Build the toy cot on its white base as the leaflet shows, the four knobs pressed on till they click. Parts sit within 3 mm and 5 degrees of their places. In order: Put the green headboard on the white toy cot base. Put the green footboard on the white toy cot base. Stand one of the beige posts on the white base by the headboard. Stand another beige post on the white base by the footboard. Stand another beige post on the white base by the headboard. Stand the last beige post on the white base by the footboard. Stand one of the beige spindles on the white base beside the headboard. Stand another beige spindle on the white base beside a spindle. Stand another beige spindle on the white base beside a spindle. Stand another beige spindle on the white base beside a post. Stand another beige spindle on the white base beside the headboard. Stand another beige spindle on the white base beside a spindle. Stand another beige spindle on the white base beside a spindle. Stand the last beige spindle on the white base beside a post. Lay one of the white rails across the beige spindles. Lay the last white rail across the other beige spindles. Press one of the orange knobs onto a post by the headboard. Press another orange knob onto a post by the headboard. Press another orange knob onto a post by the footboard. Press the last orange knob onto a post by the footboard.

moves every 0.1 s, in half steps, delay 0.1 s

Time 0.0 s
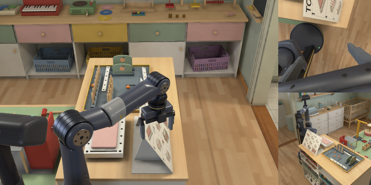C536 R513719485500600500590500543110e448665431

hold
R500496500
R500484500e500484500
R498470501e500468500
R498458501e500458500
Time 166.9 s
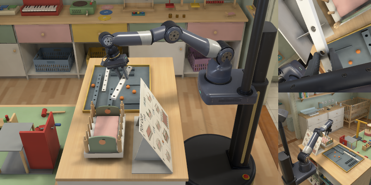C536 R475735605534594490410535527026e537682636

R482514493498540501500
R484512492499540498500
R482514493499538498500
R482514493499538498500
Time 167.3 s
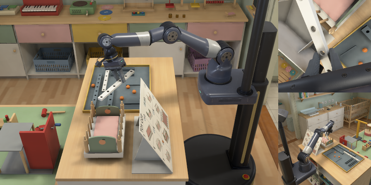C536 R471739603530593480423536552026e535684638

R482512493497538500500
R481514495497538500500
R481512495498538501500
R480512493498538501500
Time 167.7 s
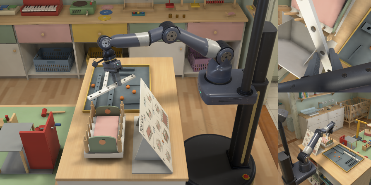C536 R467742601524593471441537572026e535684640

R482510493499538498500
R481512495499538498500
R481512495497538500500
R481510495498540501500
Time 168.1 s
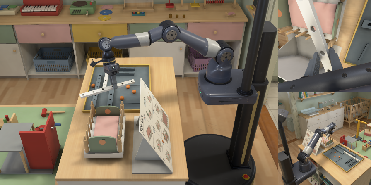C536 R462745599515592465464538585026e535683641

R479510496498540501500
R479512496498538501500
R479510496497538500500
R479510496497538500500
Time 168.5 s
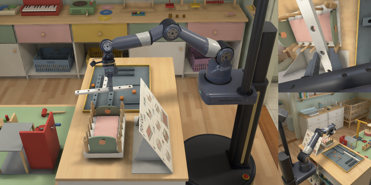C536 R457748598505592461491539591026e536681641

R479510496498538501500
R479510496498540501500
R482508496498540501500
R480508497498538501500
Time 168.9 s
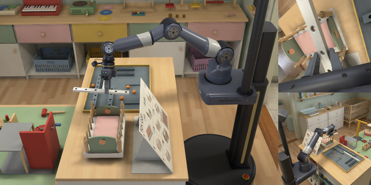C536 R452751596493591460518541590026e537680641

R479508496498538501500
R479508496498538501500
R480508497500538503500
R480506500500538503500
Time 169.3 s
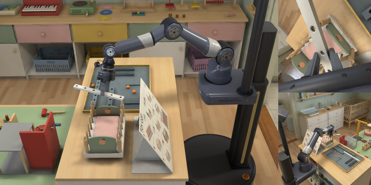C536 R447753595481591463543541580026e538679640

R480506500497538502500
R480508497497538502500
R480506497500538503500
R480504500501538502500
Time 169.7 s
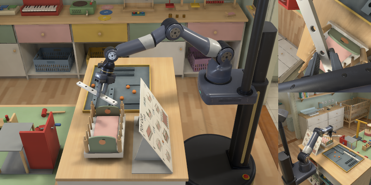C536 R443755595470590469563543564026e538679638

R480504500498540501500
R482506499498540501500
R482504499500538503500
R481504502500538503500
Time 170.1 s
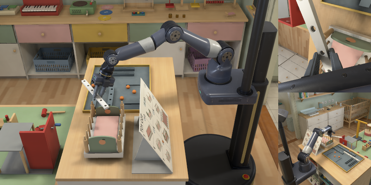C536 R438757594462590479579544543026e538681635

R481504502500538503500
R483504501500538503500
R483500501500538503500
R483500501500538503500
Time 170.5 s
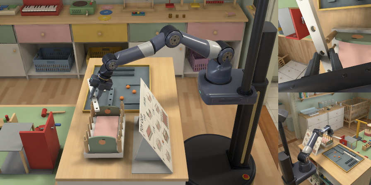C536 R434758594456589490587545519026e537686631

R486500501500534503500
R490500503500524503500
R495498504500514500500
R500496503500506500500
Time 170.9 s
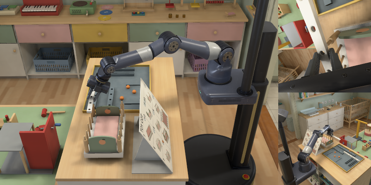C536 R430758594454589500589546499026e535692627

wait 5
R502498503
hold
hold
hold
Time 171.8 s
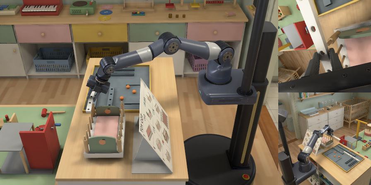C536 R430758594454589500589546498026e534694627

B500504500
B500514500
B501529500
B501543500
B501553500
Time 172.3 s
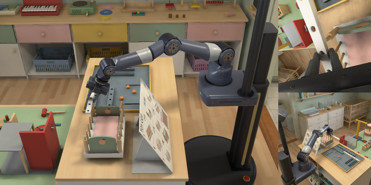C536 R430758588454589500589546498026e534694621

B501557500
B501556500
B501550500
B501540500
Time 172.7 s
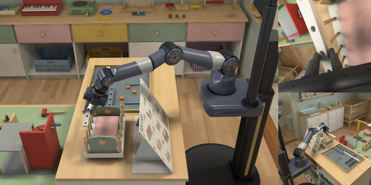C536 R430759564454589500589546498026e534694597

B501526500
B501512500
hold
hold
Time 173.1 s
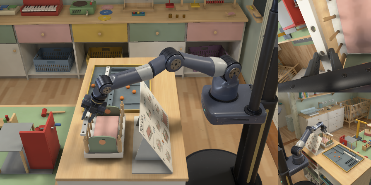C536 R430759551454589500589546498026e534693585

hold
hold
R502504506
R503512510
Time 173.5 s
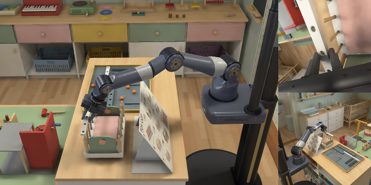C536 R430759552454589500589546498026e534694585

R503516510499500498500
R503514508
R502508506
hold
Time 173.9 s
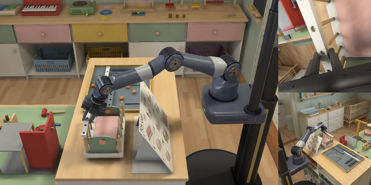C536 R430762553455589500589545498026e533694586

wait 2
R502498503
R501502504
R501506504
R502508503
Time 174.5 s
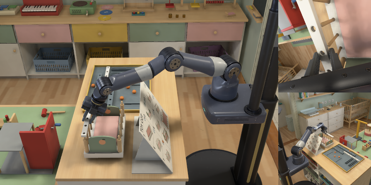C536 R430763554455589500589545498026e533694586

R504508502
R503508500
R501508502
R501508502
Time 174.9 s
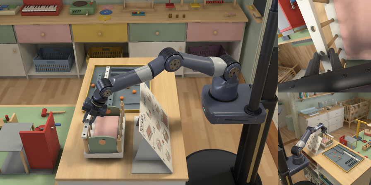C536 R430765554455589500589545498026e533695586

R502510503
R502510503
R502508503
R501508502
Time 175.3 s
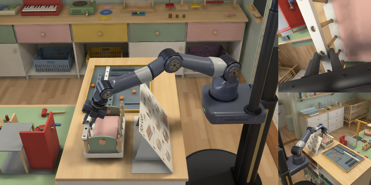C536 R430768554455589500589545498026e533696586

R501508502
R503508500
R504504502
hold
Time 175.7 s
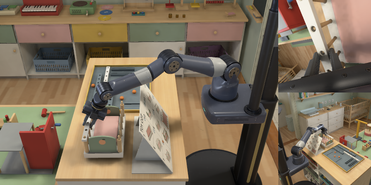C536 R430770554455589500589545498026e532697586

hold
R501500502500500500511
hold
hold
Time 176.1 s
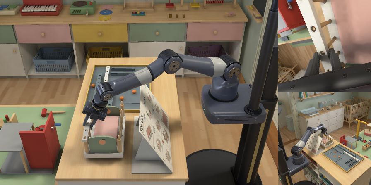C536 R430770554455589500589545498030e532697586

hold
R504492502
R512476503
R520460503
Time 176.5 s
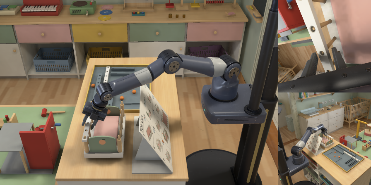C536 R430770554455589500589545498037e532697586

R514458502
R507462502
R503454513500500497500
R505444529499500496500
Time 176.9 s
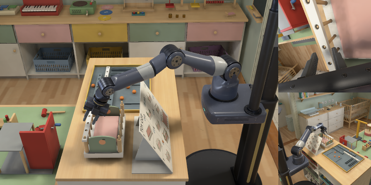C536 R432762554454589500589546498037e535690586

R506446561498500491500
R510460588499498486500
R511480605499498483500
R512498607501500482500
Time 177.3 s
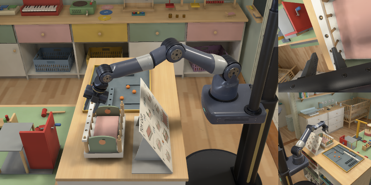C536 R433752566460592499592540499037e536684593

R511510610501500482500
R511520605499500483500
R511530605499500483500
R510536601501500484500
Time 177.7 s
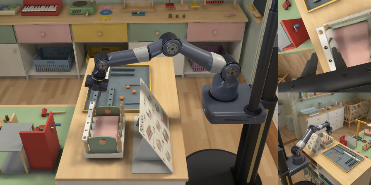C536 R435754589473596499596527499037e533683604

R510546598501500484500
R511554593501500484500
R510564585502500486500
R509574577500500487500
